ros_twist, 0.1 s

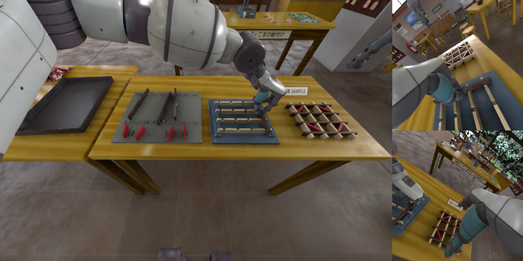R 593 -447 240, 0 0 -100, 100 0 0, 119, tips 21 -14 152, 30 130 154, 6 130 155. L 657 -246 49, 1 -4 -100, -18 98 -5, 0, tips 21 -47 153, 24 -71 155, 9 -55 81. Base. Head 3 52. Camera 251 3 420, 61 3 -79, 4 -100 0

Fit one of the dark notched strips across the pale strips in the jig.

right_twist: {linear: {x: 0.000, y: 0.000, z: 0.000}, angular: {x: 0.00, y: 0.00, z: 0.00}}
right_gripper: {position: 0.119}
right_thumb: {thumb_x: 0.000, thumb_y: 0.000, thumb_z: 0.000}
right_index: {index_x: 0.000, index_y: 0.000, index_z: 0.000}
right_middle: {middle_x: 0.000, middle_y: 0.000, middle_z: 0.000}
left_twist: {linear: {x: 0.002, y: -0.001, z: -0.006}, angular: {x: 0.00, y: 0.00, z: 0.00}}
left_gripper: {position: 0.000}
left_thumb: {thumb_x: 0.000, thumb_y: 0.000, thumb_z: 0.000}
left_index: {index_x: 0.000, index_y: 0.000, index_z: 0.000}
left_middle: {middle_x: 0.000, middle_y: 0.000, middle_z: 0.000}
cmd_vel: {linear: {x: 0.000, y: 0.000}, angular: {z: 0.00}}
head: {pan: 0.00, tilt: 0.00}
